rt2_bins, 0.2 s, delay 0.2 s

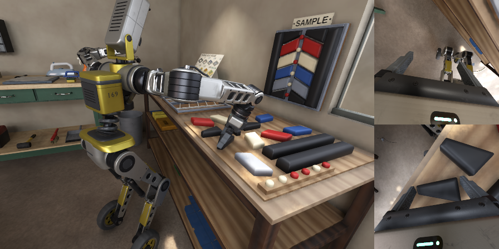R 151 -503 36, -14 38 -91, 94 34 0, 110. L 302 296 158, 0 0 -100, 0 -100 0, 110. Base. Camera -452 -774 364, 73 56 -39, 61 -79 3

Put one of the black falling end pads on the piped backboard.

0 128 128 128 128 128 128 0 128 128 128 128 128 128 0 128 128 128
